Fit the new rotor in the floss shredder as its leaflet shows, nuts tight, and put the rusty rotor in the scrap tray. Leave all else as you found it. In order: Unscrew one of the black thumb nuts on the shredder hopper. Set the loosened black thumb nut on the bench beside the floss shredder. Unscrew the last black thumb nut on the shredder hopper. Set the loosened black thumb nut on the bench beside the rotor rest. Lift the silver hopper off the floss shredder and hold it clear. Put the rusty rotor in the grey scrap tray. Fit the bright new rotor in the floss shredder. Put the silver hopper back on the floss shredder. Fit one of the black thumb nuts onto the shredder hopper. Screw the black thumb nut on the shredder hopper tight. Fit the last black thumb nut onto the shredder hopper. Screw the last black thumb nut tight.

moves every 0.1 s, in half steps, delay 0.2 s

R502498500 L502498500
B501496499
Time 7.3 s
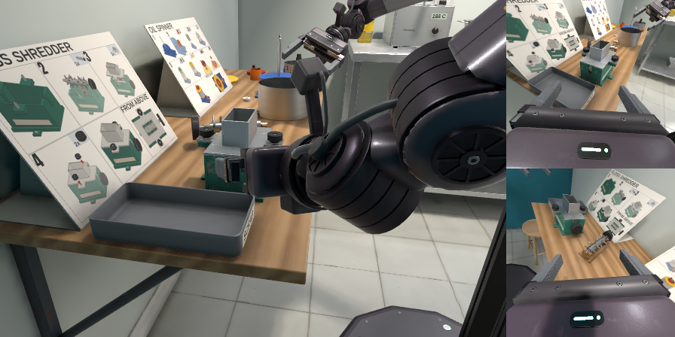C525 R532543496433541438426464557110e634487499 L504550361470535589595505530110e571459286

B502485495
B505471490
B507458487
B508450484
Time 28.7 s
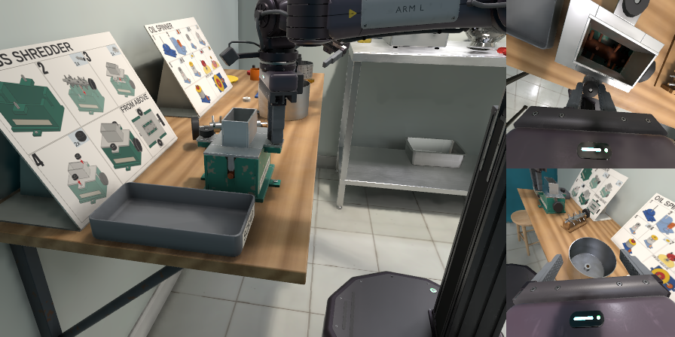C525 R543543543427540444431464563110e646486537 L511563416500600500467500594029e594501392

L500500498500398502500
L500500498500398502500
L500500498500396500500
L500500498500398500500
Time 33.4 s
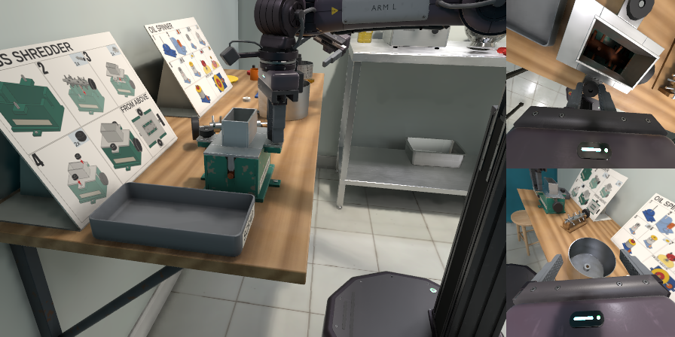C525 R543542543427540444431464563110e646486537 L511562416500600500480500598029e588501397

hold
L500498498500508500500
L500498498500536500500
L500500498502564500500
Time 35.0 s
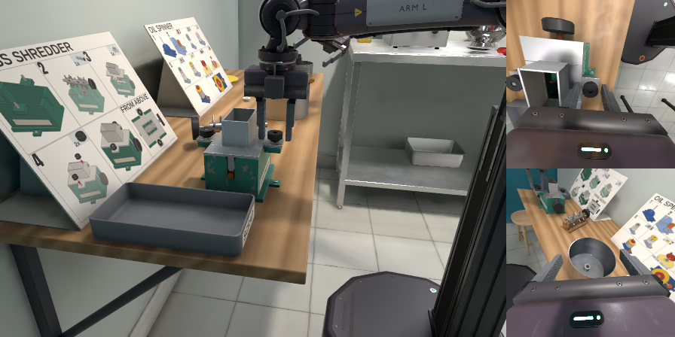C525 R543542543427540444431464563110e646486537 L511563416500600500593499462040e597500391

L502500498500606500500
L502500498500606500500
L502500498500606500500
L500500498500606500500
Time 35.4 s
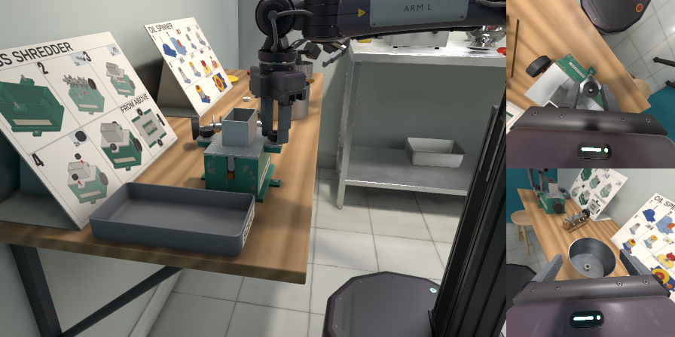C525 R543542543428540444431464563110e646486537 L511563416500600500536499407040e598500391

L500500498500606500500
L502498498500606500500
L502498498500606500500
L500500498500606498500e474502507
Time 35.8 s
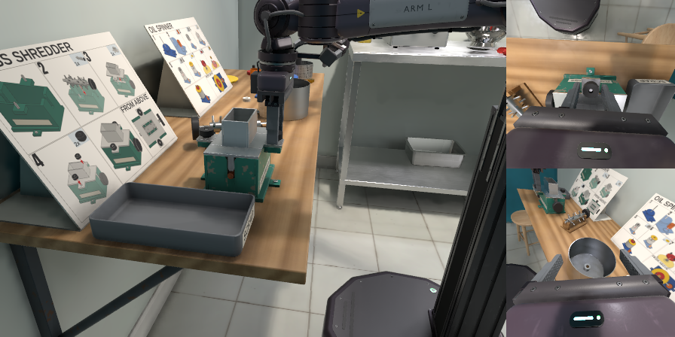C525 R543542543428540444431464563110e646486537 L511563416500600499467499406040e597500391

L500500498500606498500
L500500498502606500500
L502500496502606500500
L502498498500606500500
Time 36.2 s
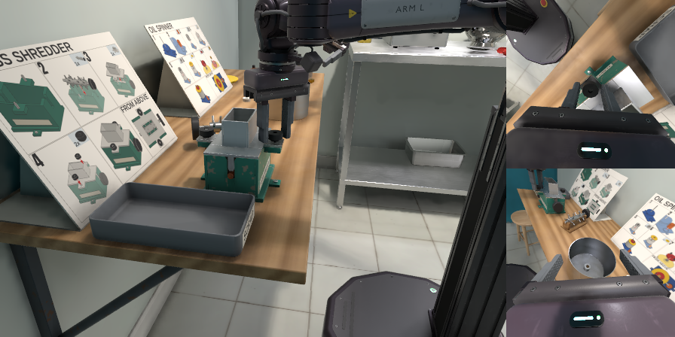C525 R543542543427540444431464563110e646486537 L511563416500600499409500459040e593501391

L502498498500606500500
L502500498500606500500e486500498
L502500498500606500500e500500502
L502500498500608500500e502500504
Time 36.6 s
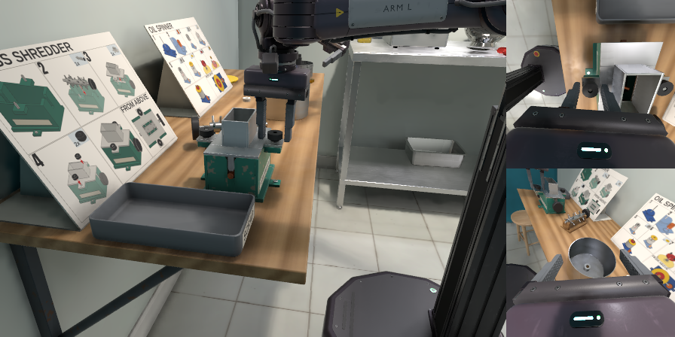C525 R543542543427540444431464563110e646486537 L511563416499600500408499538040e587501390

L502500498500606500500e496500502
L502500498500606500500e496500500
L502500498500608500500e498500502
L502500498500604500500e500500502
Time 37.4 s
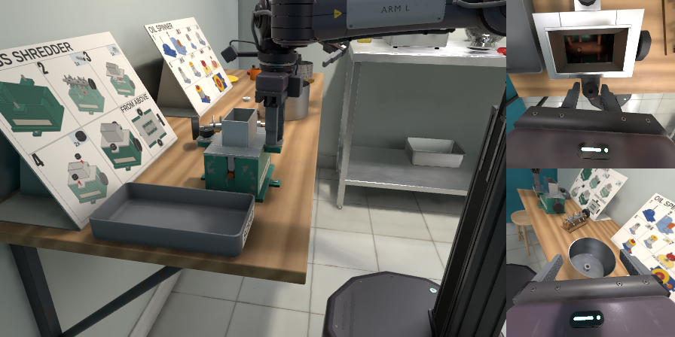C525 R543542543428541444431465563110e646486537 L511563416500600500544500590040e587501391

hold
hold
L502498498500500500477
hold
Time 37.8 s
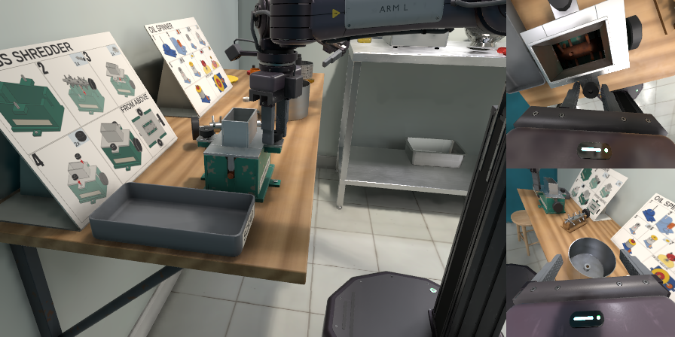C525 R543542543428540444431465563110e646486537 L511563416500600500553500585040e587501391

hold
hold
hold
hold
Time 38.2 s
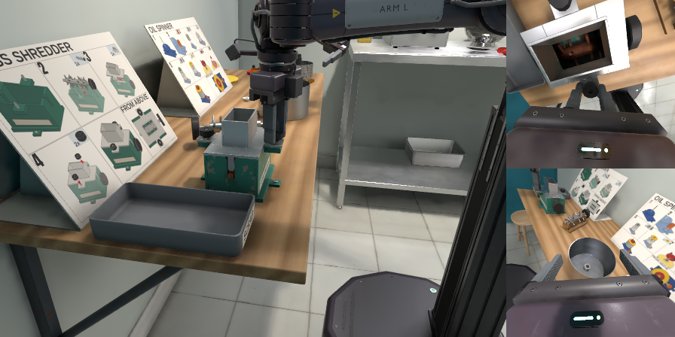C525 R543542543427540444431464563110e646486537 L511563416500600500553500585029e587501391

L502500498502492500500
L502500498502468500500
L502500498500440500500
L502500498500416500500
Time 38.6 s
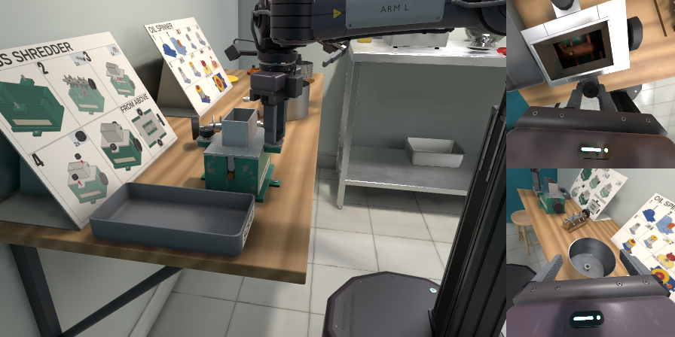C525 R543542543428540444431464563110e646486537 L511563416500600500544500590028e588501391

L502500498500402502500
L502498498500398500500
L502498498500396500500
L502498498500394502500
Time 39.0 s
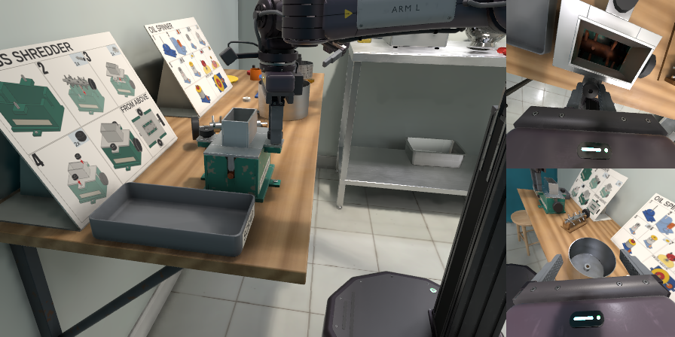C525 R543542543428540444431464563110e646486537 L511563416500600500476500597028e592500392

L502498498500394500500
L502498498500396500500
L502498498500396502500
L502498498500396500500
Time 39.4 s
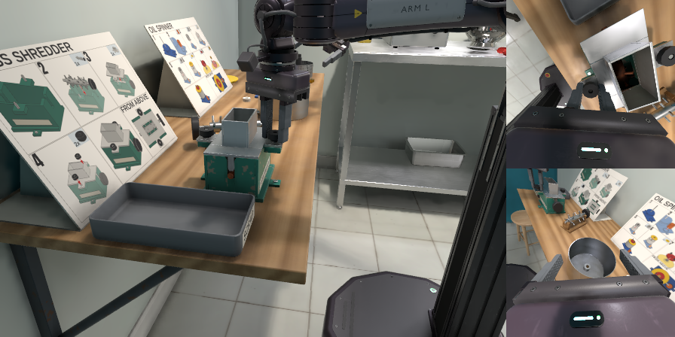C525 R543542543427540444431464563110e646486537 L511563416500600500414500551028e596500391

L502498498500396500500
L502498498500396502500
L502498498500396500500
L502498498500396500500
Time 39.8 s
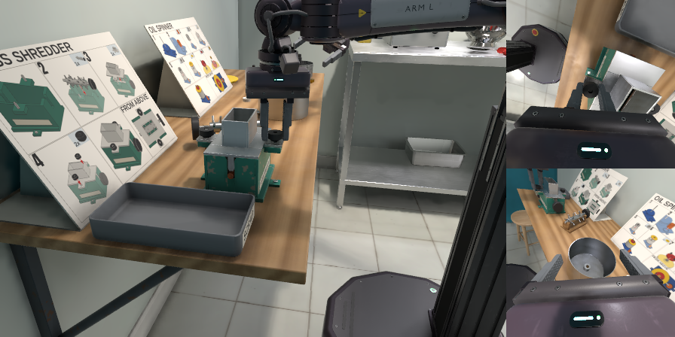C525 R543542543428540444431464563110e646486537 L511563416500600500401500484028e598500391

L502498498500396502500
L502498498500396500500
L502498498500396500500
L502498498500396500500
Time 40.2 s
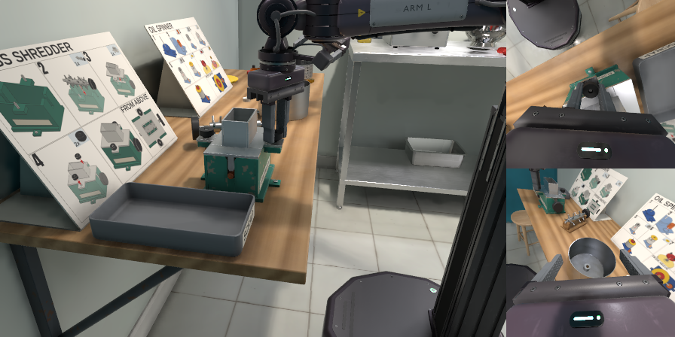C525 R543542543428541444431465563110e646486537 L511563416500600500451500413028e598500391

L502498498500396500500
L502496498500396500500
L502496498500396500500
L502496498500396500500e474504509
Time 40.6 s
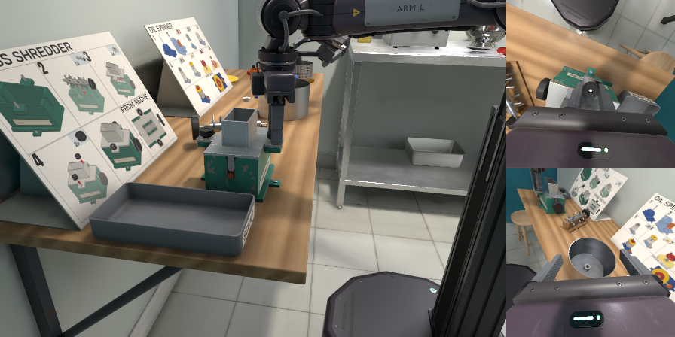C525 R543542543428541444431465563110e646486537 L511563416501600500528500404028e596500392

L502496498500396500500
L502496498500396500500
L502496498500396500500
L504496498500396500500
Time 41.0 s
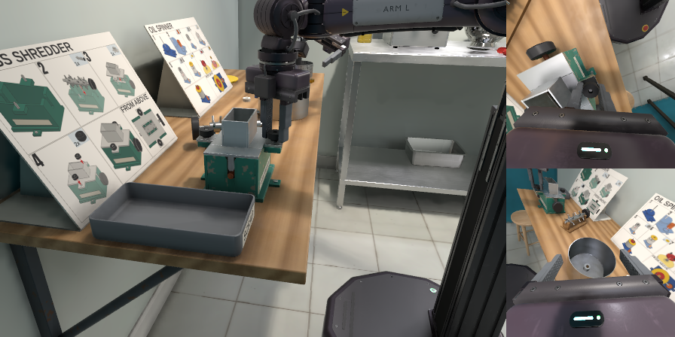C525 R543542543428541444431465563110e646486537 L511563416500600500588500452028e591501394

L502498498500396500500e488500506
L502500498500396500500e498500500
L504500496500396500500e500500500
L504500498500396500500e500500502
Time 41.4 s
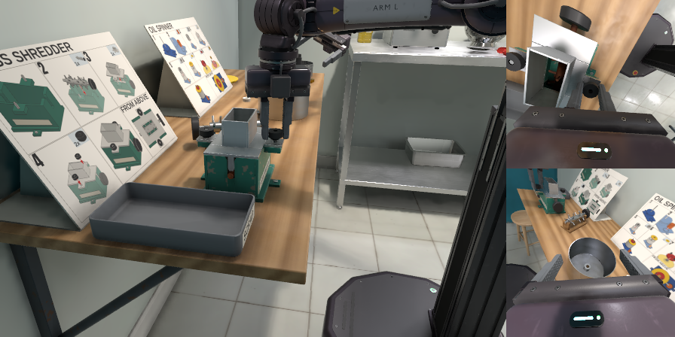C525 R543542543428540444431465563110e646486537 L511562416500600500598500520028e589501396

L502500498500400500500e500500500
L502500498500412500500e500500498
L504498498500432500500
L504494498502462500500
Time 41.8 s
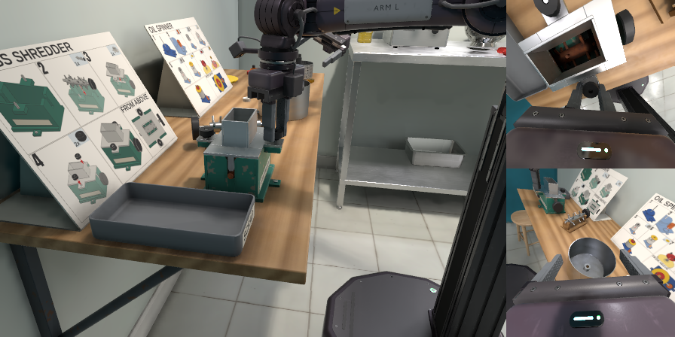C525 R543542543428540444431465563110e646486537 L511562416500600500551500586028e589501396

L504494498e500500490
Le500500486
L504498498
hold
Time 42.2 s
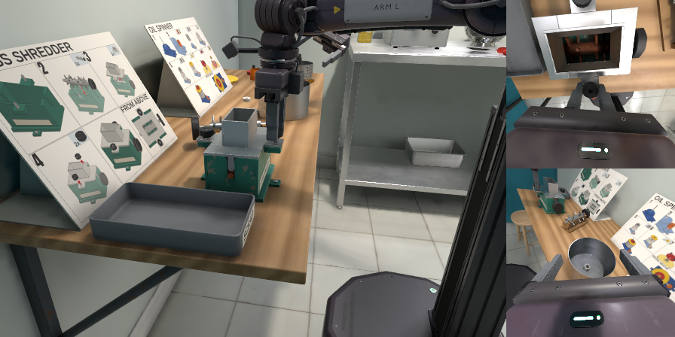C525 R543542543428540444431464563110e646486537 L511561416500600500535500594028e589501395

hold
L504482502498510498500
L506466506498522498500
L516472520500544498500
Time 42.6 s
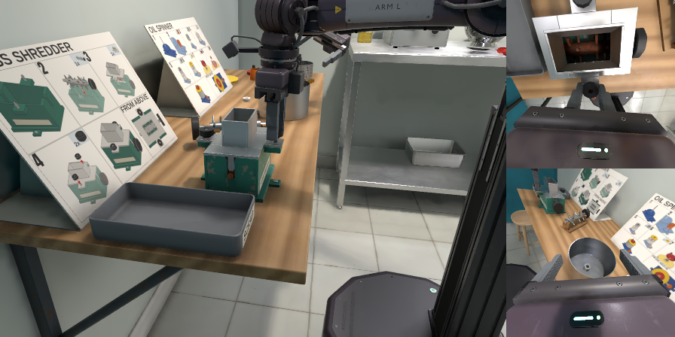C525 R543542543428541444431465563110e646486537 L511560416500600500538500593028e588501392

L523486533500566500500
L527496545500580500500
L529502549502584500500
L527512549502586500500
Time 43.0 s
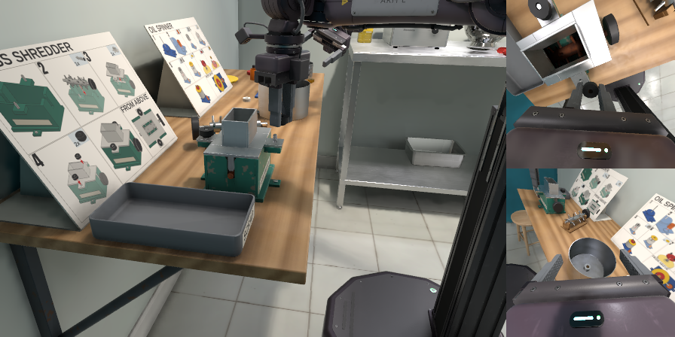C525 R543542543427540444431464563110e646486537 L516556423500600499574501567028e588500385

L525522545500588500500
L521530536500588500500
L517536528502586500500
L515544522502586500500
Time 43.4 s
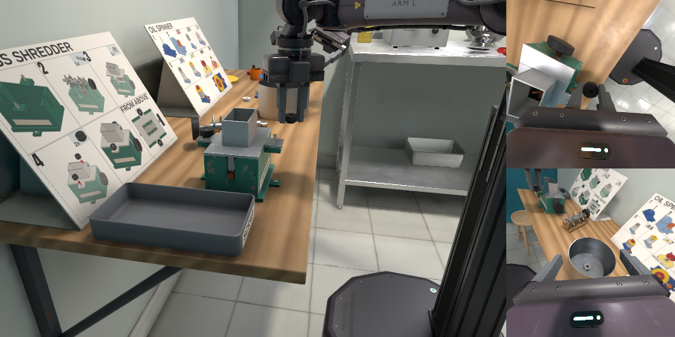C525 R543542544428540444431464563110e646486537 L521561433500600499600500506028e593501388

L512548518502588500500
L512554516500588500500
L510556516500584502500
L508552514502578500500
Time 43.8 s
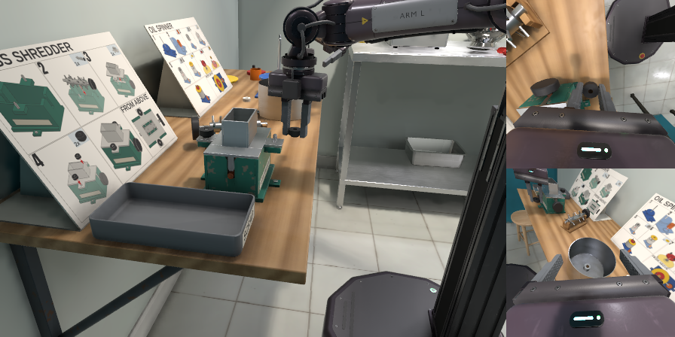C525 R543542543427540444431464563110e646486537 L524572438500600499582499443028e598500392

L508546510502566500500
L506536506502546500500
L504526502500528500500
L502522502500514500500
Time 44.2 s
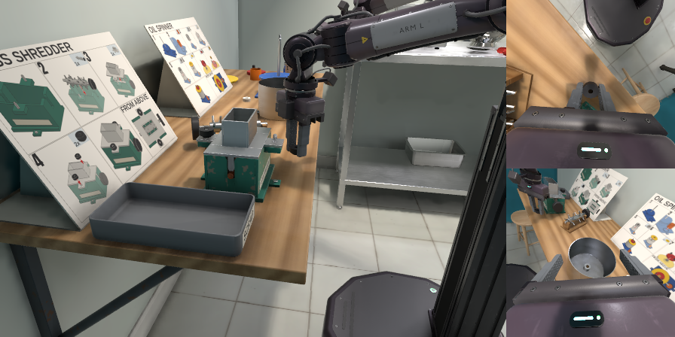C525 R543542543428541444431465563110e646486537 L525581441500600500548500412028e597500393

L502520500500506500500e490500498
L502512498
hold
hold
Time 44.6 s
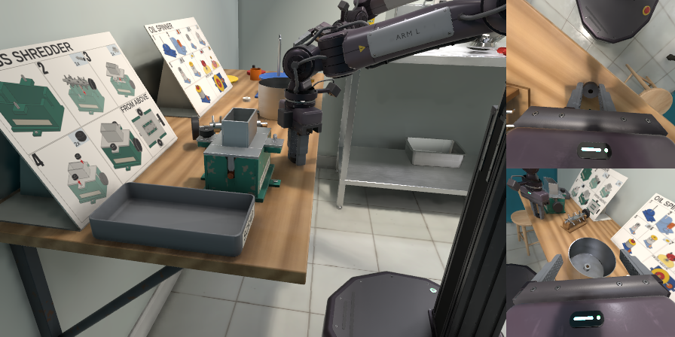C525 R543542543428540444431465564110e646486537 L526586442500600500538500408028e595500392

hold
L502500498500500500518
hold
hold
L500498498
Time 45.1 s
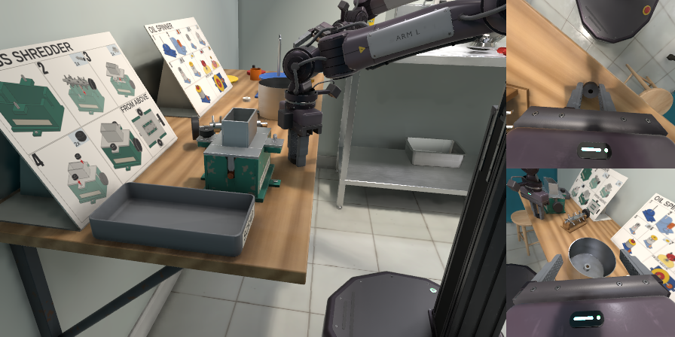C525 R543542543427540444431465563110e646486537 L526587441500600500539500408029e595500392

hold
hold
L502498498500502500500
L502494498500516500500
L500488498500532500500
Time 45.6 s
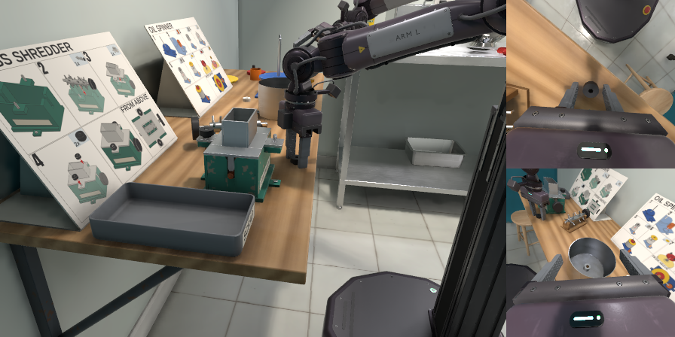C525 R543542543428540444431464563110e646486537 L526587441500600500538500408046e595500392

L500484498502544500500
L500480498502552500500
L500478496500556500500
L496472500500560500500
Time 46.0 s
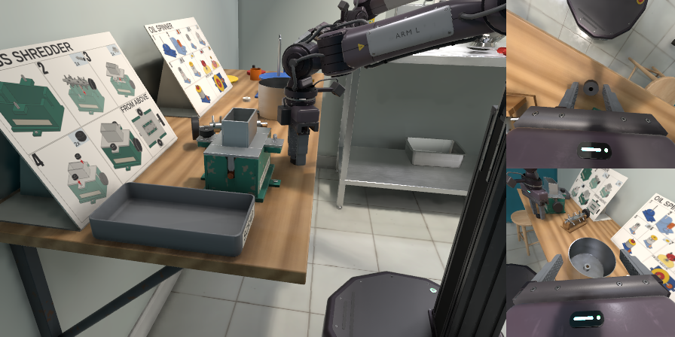C525 R543542543428540444431464563110e646486537 L526584442500600500513500401046e594500389

L486458504500568500500
L478440505500578500500
L470430507500586500500
L466430509500590498500
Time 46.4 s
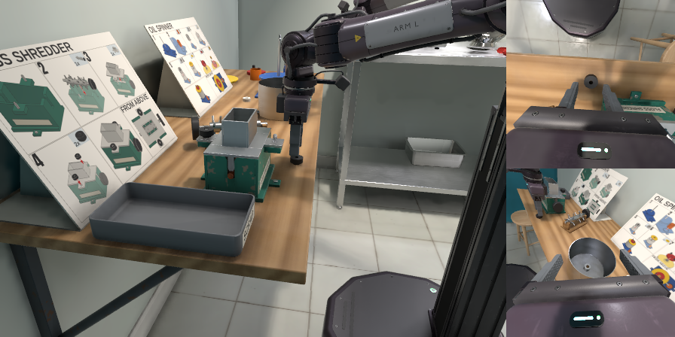C525 R543542543427540444431465563110e646486537 L523576442500600500464500407046e592500387

L460438511500592498500
L456450511500594500500
L446462513500594500500
L438474515500594500500
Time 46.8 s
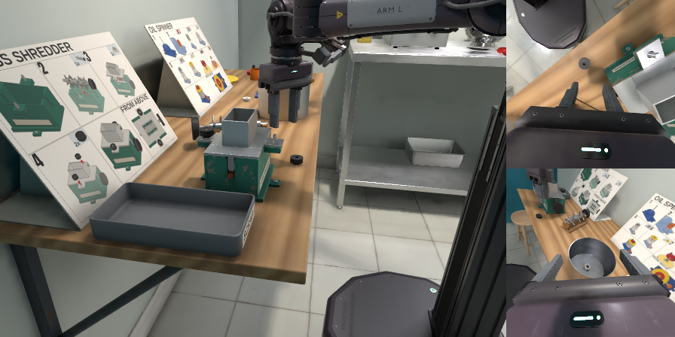C525 R543542543427540444431464563110e646486537 L515562445500600500413500451046e586501395

L430486516500594500500
L428494512500594500500
L432496498500594500500
L441498479500592500500
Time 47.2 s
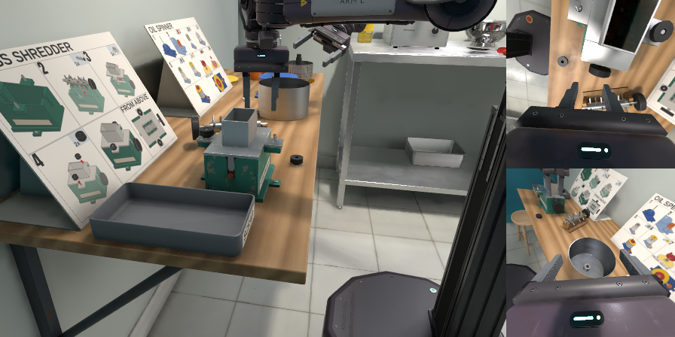C525 R543542543427541444431464563110e646486537 L501557449500600500402500521046e569498403

L451498463502592500500
L457498447500594500500e443476473
L464498435500594500500e465484471
L468498427500592500500e481492472
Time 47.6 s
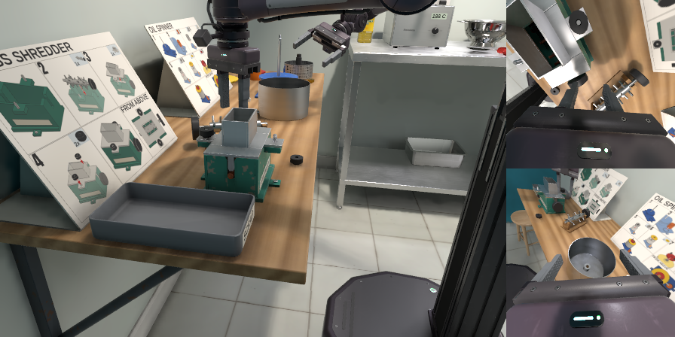C525 R543542543428541444431465563110e646486537 L488557444500600500440500580046e555493400

L470498427500590500500e487494474
L472498431500584500500e487494474
L481508448500564500500e487492472
L489518466500542500500e485490468
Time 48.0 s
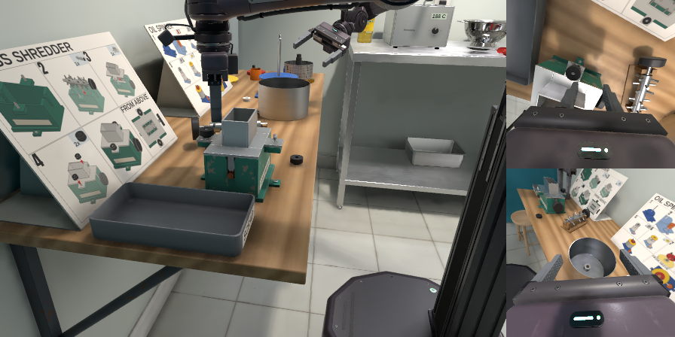C525 R543542543427540444431465563110e646486537 L481557430500600499497501600046e552492395

L496526482500524500500e487492472
L500528492500512500500
L502518498
hold
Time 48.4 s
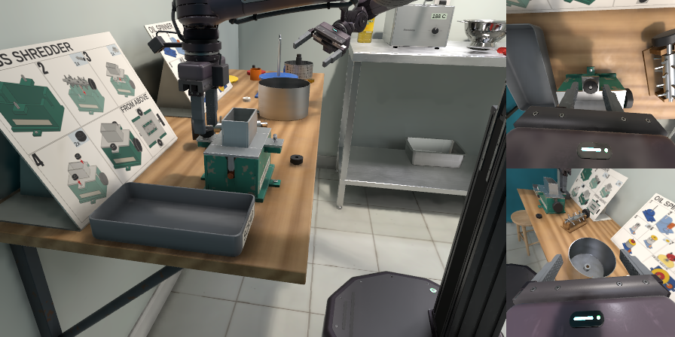C525 R543542543428541444431464563110e646486537 L478561422501600499532500595046e550490389

hold
hold
hold
hold
hold
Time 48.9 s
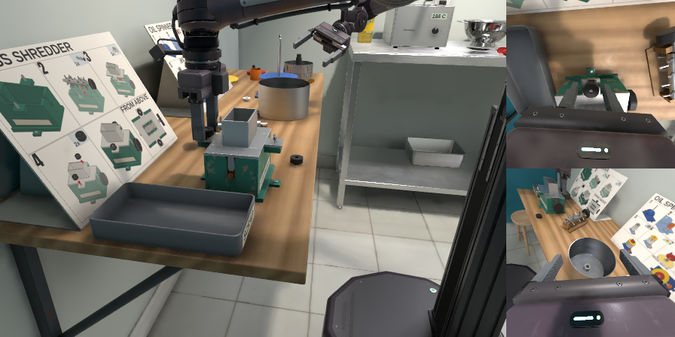C525 R543542543428540444431464563110e646486537 L478563422501600499533501594046e549490388

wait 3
L504500500
hold
L502498498
hold
L502498498502500502471
L502498498
L502496498
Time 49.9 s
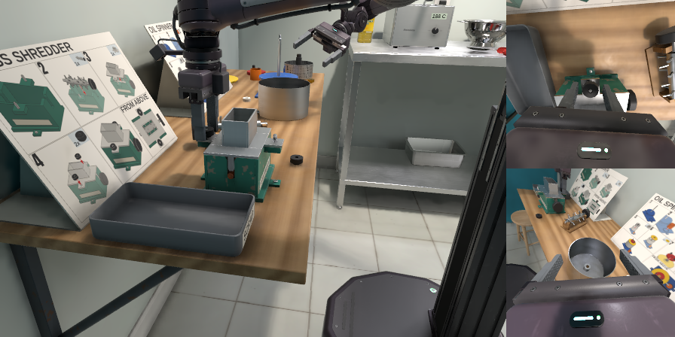C525 R543542543428540444431464563110e646486537 L478563423500600499533500594046e550490388

hold
L502498500500496500500
L502500500502472500500
L502500500502442500500
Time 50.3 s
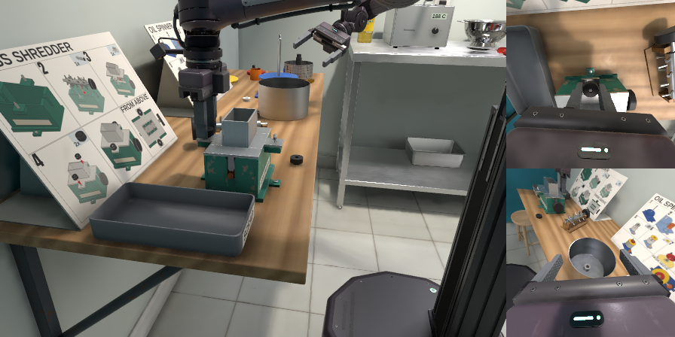C525 R543542543428541444431464563110e646486537 L478563423500600500533500595029e550491388

L502498500500418500500
L502498500500404500500
L502498500500396500500
L502498498500394500500
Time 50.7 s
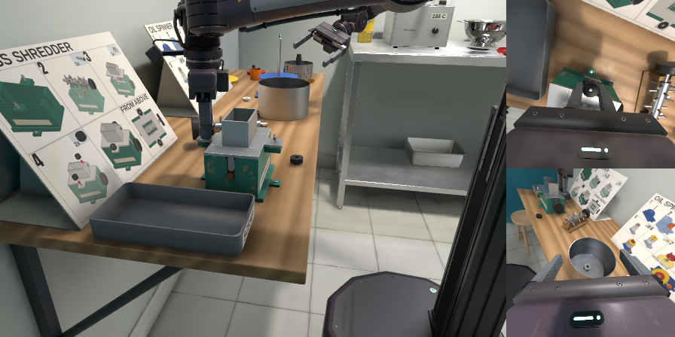C525 R543542543428541444431464563110e646486537 L478563423500600500477500597029e555493391

L502498498500396500500
L502498498500396500500
L502498498500394500500
L502498498500394500500
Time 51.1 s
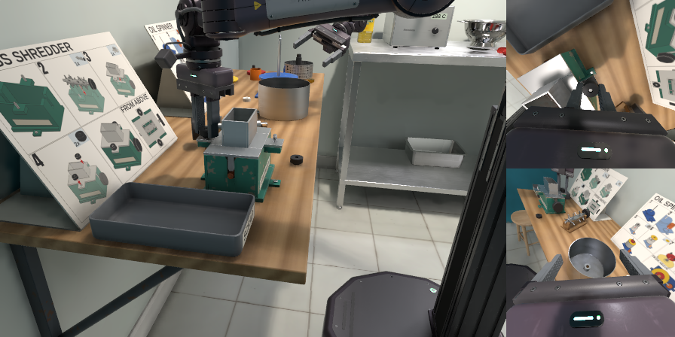C525 R543542543427541444431464563110e646486537 L478563423500600500415500552029e561496395

L502498498500396500500
L502498498500396500500
L502498498500394502500
L502498498500394502500
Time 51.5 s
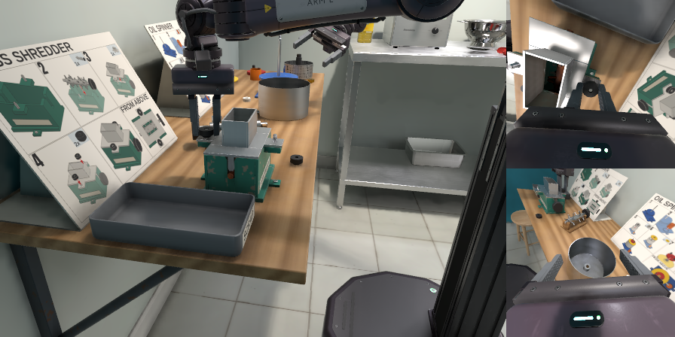C525 R543542543427541444431464563110e646486537 L478563423500600499403500476029e564497398

L502498498500396500500
L502498498500396500500
L502498500500396500500
L502498500500394500500
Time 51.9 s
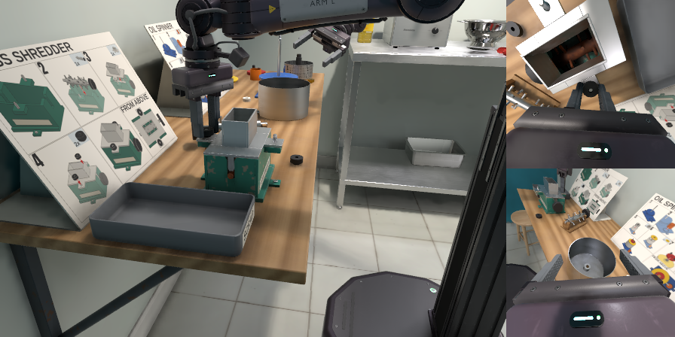C525 R543542543428541444431464563110e646486537 L478563423501600500449500414029e565497401

L502498500500394500500e489494524
L502498500500396500500
R502498498 L502498500500396500500
L502498500500396500500
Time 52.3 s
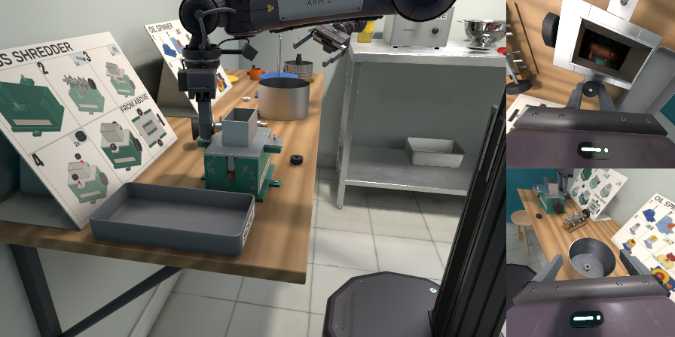C525 R543542543428541444431464563110e646486537 L478563423501600500525500403029e564496405

L502498500500396500500
L502498500500396500500
L502498500500394500500
L502498500500394500500
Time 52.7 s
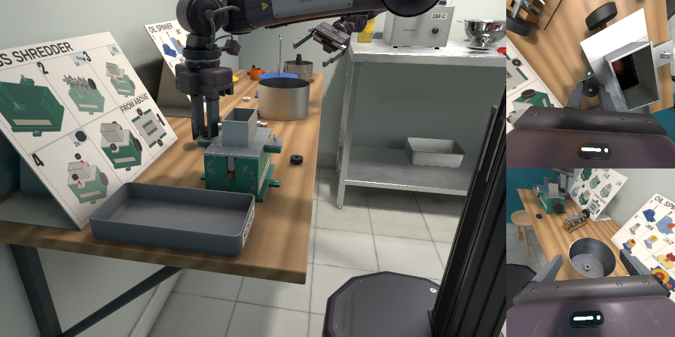C525 R543542543428541444431464563110e646486537 L478563422500600500586500449029e561494410

L502498500500396500500e483482530
L502498500500396500500e490490514
L502498500500396500500e496498502
L502498500500396500500e500500498
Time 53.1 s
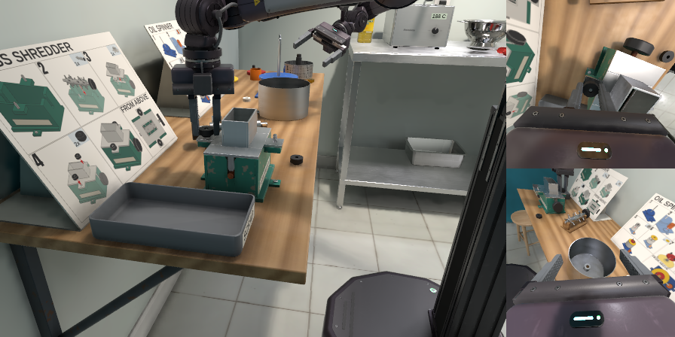C525 R543542543428541444431465563110e646486537 L478563422500600500597500526029e558491416

L502498500500396500500e498500500
L502498500500396500500e498498502
L502498500500396500500e498500500
L502498500500398500500e500500498
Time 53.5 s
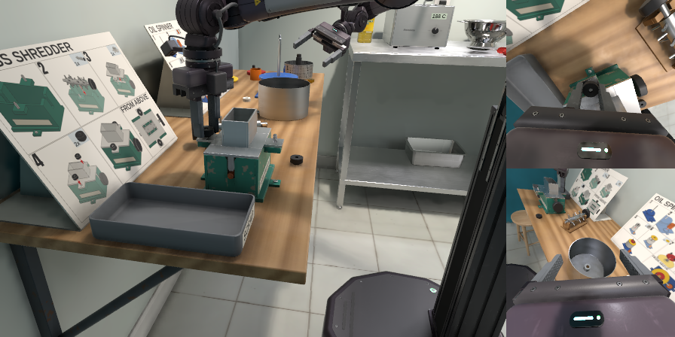C525 R543542543428541444431464563110e646486537 L478563423500600500550500587029e559492415

L502498500500410500500e498500500
L502498500500428500500e496498504
L502498500500460500500
hold
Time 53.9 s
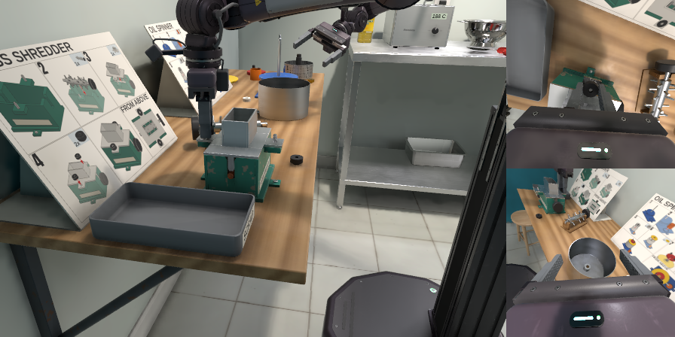C525 R543542543428541444431464563110e646486537 L478563423500600500486500599029e559492415

L502498500500498500500
hold
L502498500500500500512
hold
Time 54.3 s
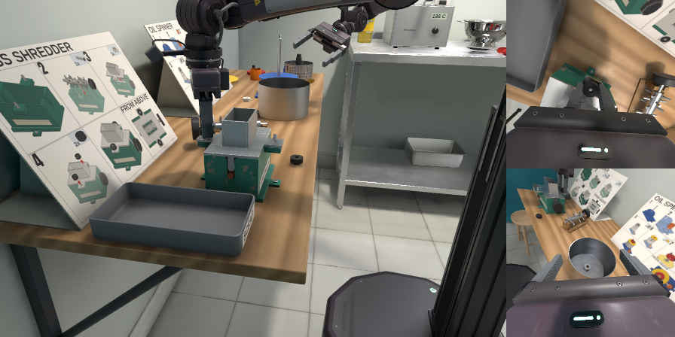C525 R543542543428541444431464563110e646486537 L478563423500600500479500598029e559492415

hold
hold
hold
hold
L500498496500506500500
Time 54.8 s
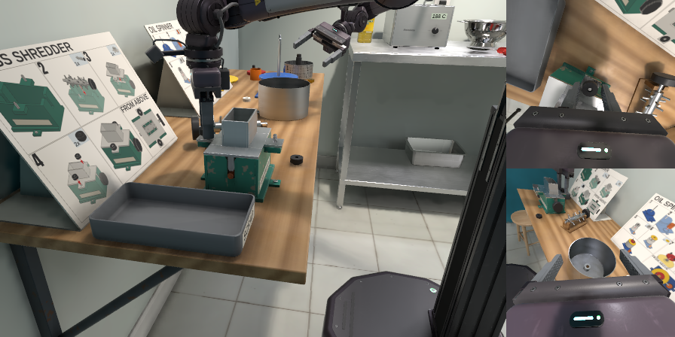C525 R543542544427540444431465564110e646486537 L478563423500600500479500598041e559492416

L500500496500530500500
L500500496500556500500
L502498496502580500500
L502498498502596500500
